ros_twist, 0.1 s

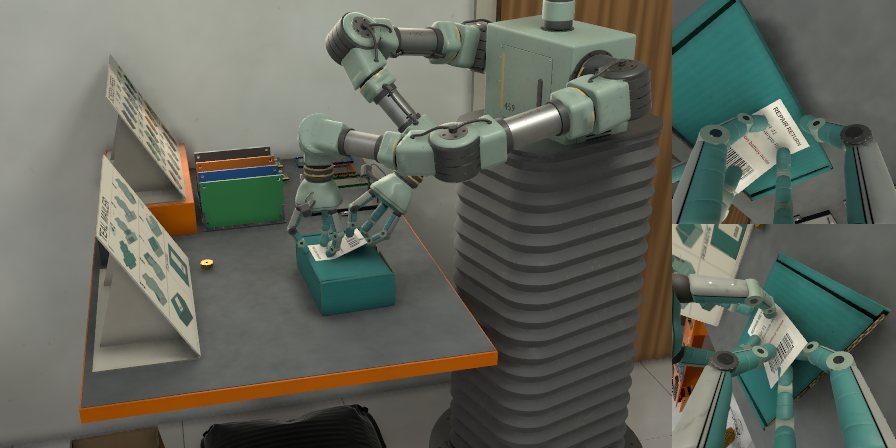R 487 -49 96, 68 -11 -72, -70 18 -69, 17, tips 0 -18 146, 15 8 146, -11 8 144. L 569 -67 88, 3 0 -100, 97 -25 3, 43, tips 0 29 147, 26 -15 146, -25 -15 146. Base. Camera 1342 1442 887, -43 -80 -40, -87 49 -3

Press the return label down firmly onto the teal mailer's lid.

right_twist: {linear: {x: 0.000, y: 0.000, z: 0.000}, angular: {x: 0.00, y: 0.00, z: 0.00}}
right_gripper: {position: 0.027}
right_thumb: {thumb_x: 0.000, thumb_y: 0.000, thumb_z: 0.000}
right_index: {index_x: 0.000, index_y: 0.000, index_z: 0.000}
right_middle: {middle_x: -0.015, middle_y: 0.005, middle_z: 0.000}
left_twist: {linear: {x: 0.000, y: 0.000, z: 0.000}, angular: {x: 0.00, y: 0.00, z: 0.00}}
left_gripper: {position: 0.044}
left_thumb: {thumb_x: 0.000, thumb_y: 0.000, thumb_z: 0.000}
left_index: {index_x: 0.000, index_y: 0.000, index_z: 0.000}
left_middle: {middle_x: -0.010, middle_y: 0.006, middle_z: 0.010}
cmd_vel: {linear: {x: 0.000, y: 0.000}, angular: {z: 0.00}}
